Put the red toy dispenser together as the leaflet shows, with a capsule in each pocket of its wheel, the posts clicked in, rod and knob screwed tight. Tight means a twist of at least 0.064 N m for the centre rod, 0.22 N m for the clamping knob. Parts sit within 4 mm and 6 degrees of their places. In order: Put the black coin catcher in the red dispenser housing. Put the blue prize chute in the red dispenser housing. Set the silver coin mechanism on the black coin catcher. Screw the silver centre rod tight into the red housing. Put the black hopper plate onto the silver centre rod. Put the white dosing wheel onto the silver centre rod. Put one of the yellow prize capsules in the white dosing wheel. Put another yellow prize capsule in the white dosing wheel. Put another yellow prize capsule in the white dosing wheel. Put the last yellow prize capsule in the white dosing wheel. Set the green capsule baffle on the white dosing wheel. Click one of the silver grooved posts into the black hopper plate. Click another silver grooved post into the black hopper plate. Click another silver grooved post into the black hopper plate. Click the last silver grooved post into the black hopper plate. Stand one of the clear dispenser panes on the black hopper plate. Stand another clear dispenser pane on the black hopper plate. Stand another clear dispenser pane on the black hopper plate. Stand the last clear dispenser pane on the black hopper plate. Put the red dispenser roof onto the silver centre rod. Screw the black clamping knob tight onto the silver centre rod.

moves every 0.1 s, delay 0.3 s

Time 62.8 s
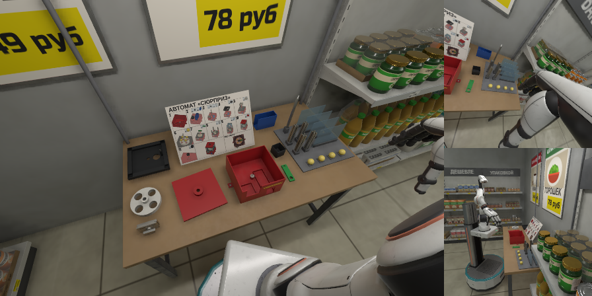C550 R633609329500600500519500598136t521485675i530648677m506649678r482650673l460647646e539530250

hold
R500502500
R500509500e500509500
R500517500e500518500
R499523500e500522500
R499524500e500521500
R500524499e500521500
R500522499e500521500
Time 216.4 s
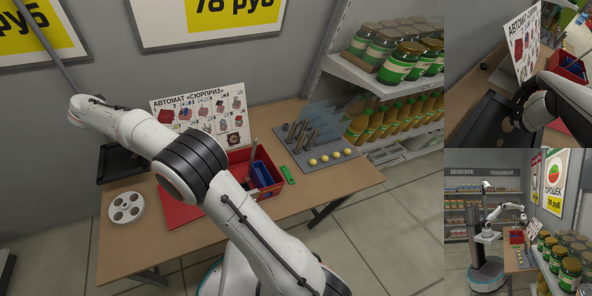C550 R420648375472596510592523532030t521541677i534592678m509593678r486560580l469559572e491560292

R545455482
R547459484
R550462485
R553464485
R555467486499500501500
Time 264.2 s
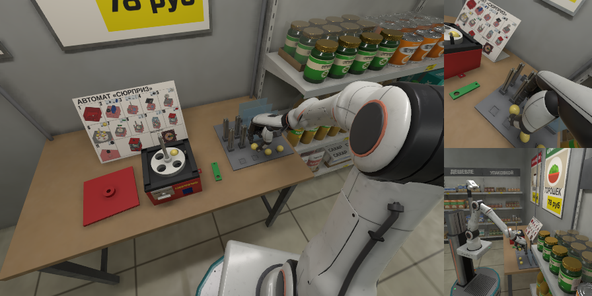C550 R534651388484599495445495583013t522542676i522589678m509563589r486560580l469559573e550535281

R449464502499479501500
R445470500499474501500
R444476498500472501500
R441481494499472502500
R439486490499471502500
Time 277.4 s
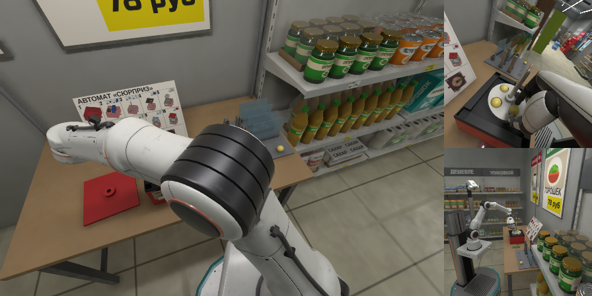C550 R443643349499598518595495532018t521539677i522591678m510564589r486561579l469559573e500546277

R507489501500499500500i499501500r500498507l500499504
R519483504500498500500m500497506r500499506l500500503
R532482508500498500500t500499500i499501500m500498506r500501505l500500502
R545487513500497500500i500501500r500500503l501500502
R554496517500497500500m500501503r500500503l501500502
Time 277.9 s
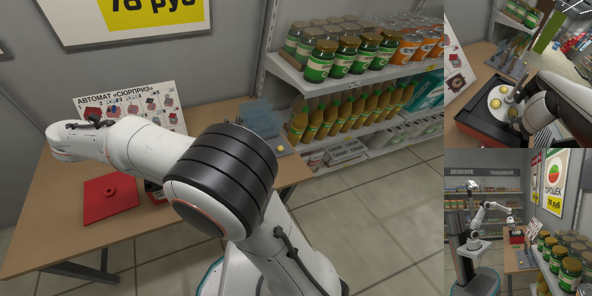C550 R445640350499598518594495533022t521536677i522597678m509562597r486557589l469556580e504543275

R558503519500497500500m500501502l501500503
R559507520500497499500m500501502
R557510520501498499500m500501502
R557511521501498499500m500501502
R558512521501497499500
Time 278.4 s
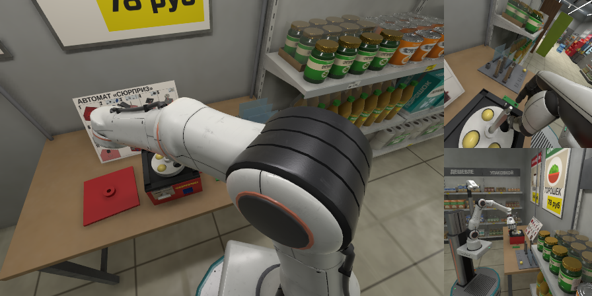C550 R471637359496598517592497539023t521535677i521598678m509560603r486557594l470556584e522535271

R558513521501497499500
R557513520501498499500
R556514520501498499500
R556514520501497499500
R557515521501497499500
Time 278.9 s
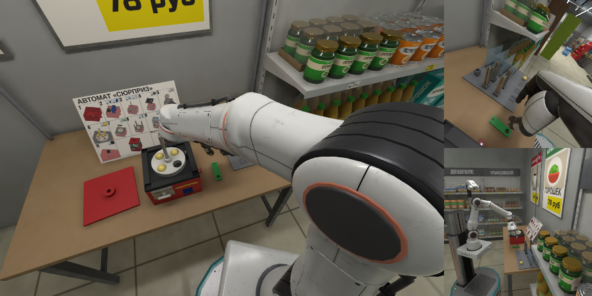C550 R502644371495598517590497544023t521535677i522598678m509561605r486557594l470556584e533532268

R557515521502498499500
R557516521502498498500
R556516521502497498500
R556516520501497499500
R556517520501498499500
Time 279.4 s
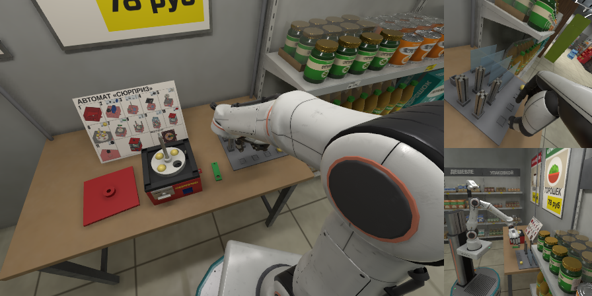C550 R533652383494599516587497550023t521535677i522598678m509561605r486557594l470556584e539532271

R554518520502498499500
R546519517502498498500
R537521513502499498500
R521522508
R509519504
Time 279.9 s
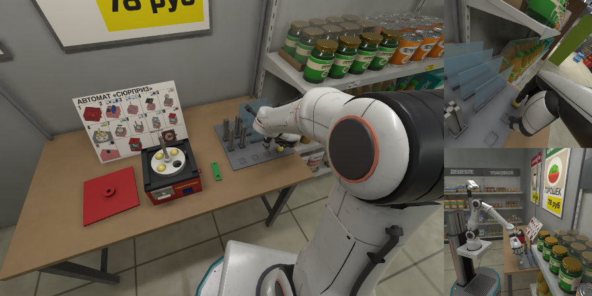C550 R562662394493599516583497555023t521535677i522598678m509561605r486557594l470556584e544535283

R502513501501500499500
R501508500
R500504499
R500501499
hold
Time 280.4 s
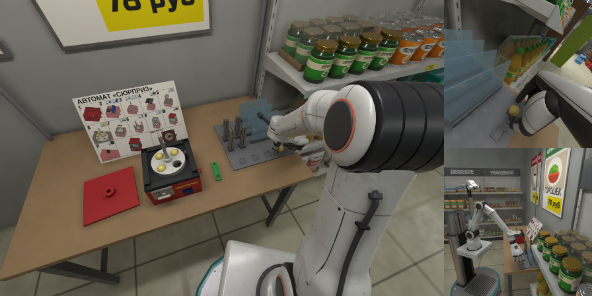C550 R570672397493598516583496556023t521535677i522598678m509561605r486557594l470556584e546538290

hold
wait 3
R500498499t500503500i500496500
R500498499501500500500t500505500i500494500
Ri500494500
Rt500504500i500493500
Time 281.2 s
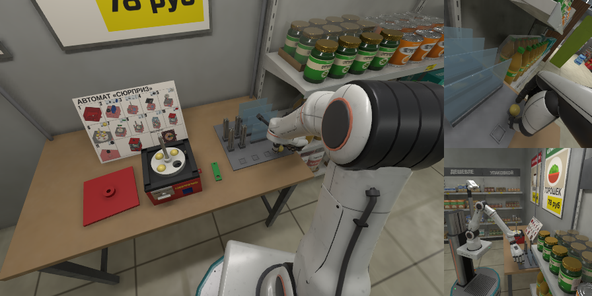C550 R570673397494598517583496556023t521535677i522598678m509561605r486557594l470556584e546539291

Rt500504500i500493500
Rt500504500i500493499
Rt500503499i500495498m499501499r500500499
Rt501507498i501493497m500500496r500500496l500500497
Rt501508498i501493498m500499495l501500496
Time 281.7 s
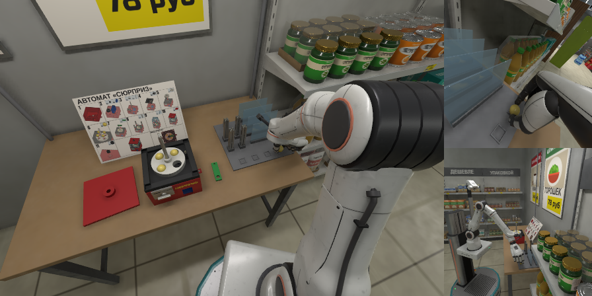C550 R570673397494598518583495556013t521541677i522590679m509561605r486557594l470556584e546538290

Rt501509498m500500495r500500496
Rm500500495r500500496l501501496
Ri501493498m500500496r500500496
Ri501492498m500500496r500501496l500501497
Rm500500496r499501496l500501497
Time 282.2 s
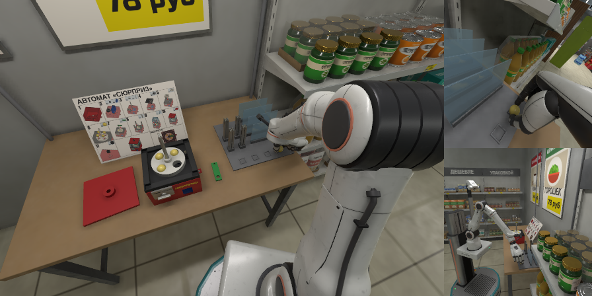C550 R570673397494598517583495556013t521541677i522588678m509562600r486557589l470556580e546538290

Rm500500496r499501496l500501497
Rm500500496r500501496l500501497
R500499499
Rm500501497r500502498l500501498
hold
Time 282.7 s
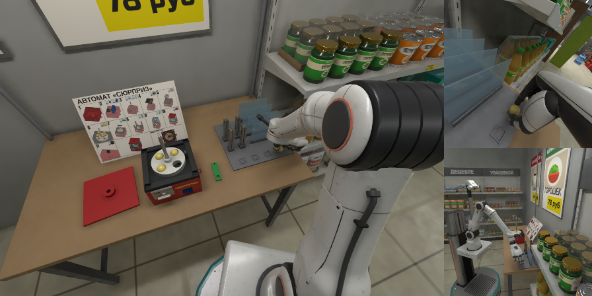C550 R570673397494598517583495556013t521541677i522588678m509562593r486557583l469558575e546538290

hold
R500495499m500501499r499502499
R499490498
R493479496500497500500
R484470493500493500500
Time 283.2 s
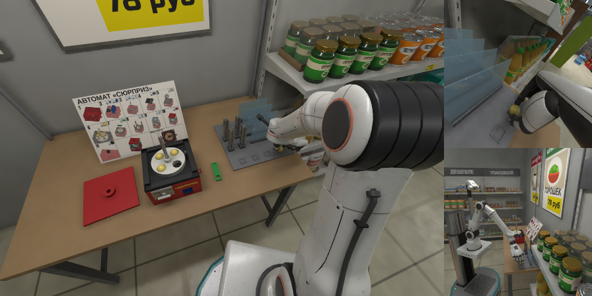C550 R570672397494598517583495556013t521541677i522588678m510563589r486560580l469559573e546538290

R471465489500489500500
R460466485500486500500
R452470481499485500500
R448475480499485501500
R445479480499484501500
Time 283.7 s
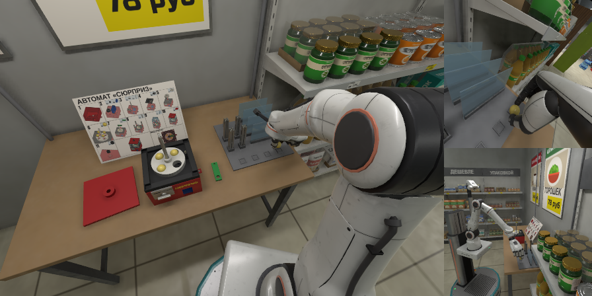C550 R560659394493598517576494565014t521541677i522588678m510564589r486561580l469559572e544533274

R445481479499484501500
R444483479499484502500
R444484479499484502500
R444485479499484502500
R444486479498484502500
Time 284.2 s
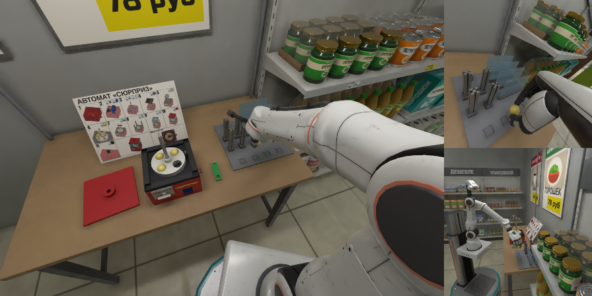C550 R531646383489598515554493584014t521541677i522588678m510564589r486561580l469559572e543530256

R444487479498484502500
R443488479499485501500
R443490479499489501500
R441491479499493502500
R441493478499496502500
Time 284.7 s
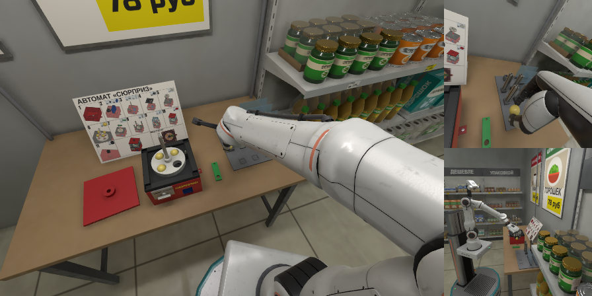C550 R500638371486598511528494596014t521541677i522588678m510564589r486561580l469559572e546530249

R443496478
R446504480
R454511483
R469517488
R483519493
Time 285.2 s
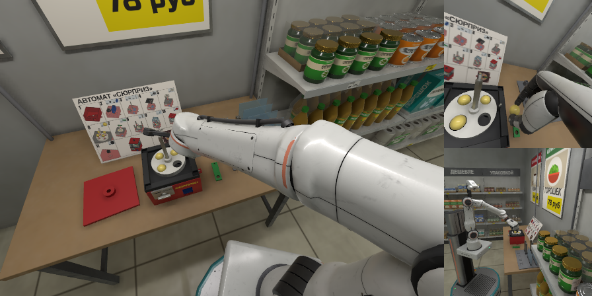C550 R469634359485598510520493598014t521541677i522588678m510564589r486561580l469559572e542530255

R494514497
R499508499
hold
hold
hold
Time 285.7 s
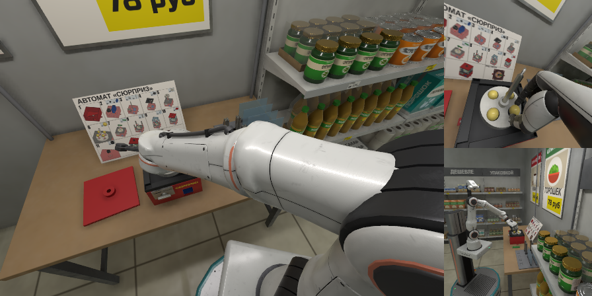C550 R457642355484598509520494598014t521541677i522588678m510564589r486561580l469559572e536531260

hold
Rt500506499i501495499
Rt500502500i500498500
Rt500499500i500501500
R501499500t500498500
R501497500t500497500i500501500
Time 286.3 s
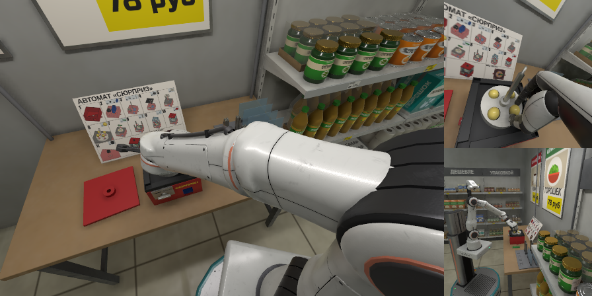C550 R456643355484598508519495598014t521541677i522589679m510564589r486561580l469559572e536531260

R501494500t500497500i500502500
R501491500t500495500i499507500m500499502r500499502l500499502
R501491499t500498500m500500503r500498506l500500504
Ri500503500m499498510r500498505l501497507
Rm499499506r500498509l501499504
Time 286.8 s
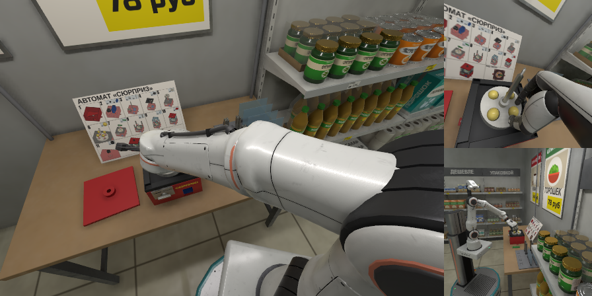C550 R457641355484598508520495598020t521537677i522593679m510563589r486560580l469559573e537530259

Rm500499509l501497505
Rm500500507r500499506l501498504
Rm500500507l501498504
R501499500r500500502l501500503
hold
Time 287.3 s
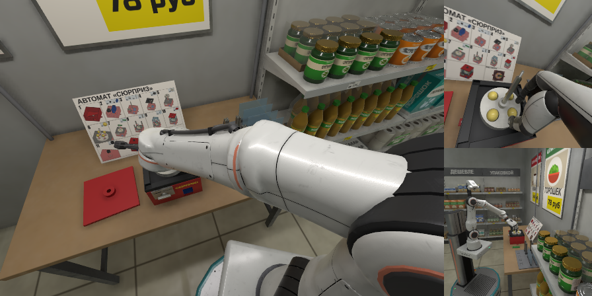C550 R457639355484598508520495598022t521536677i522597679m509561602r486557592l469555582e537530259

R501499501
hold
hold
hold
Rt500499500i499502500
Rt500488502i499515502
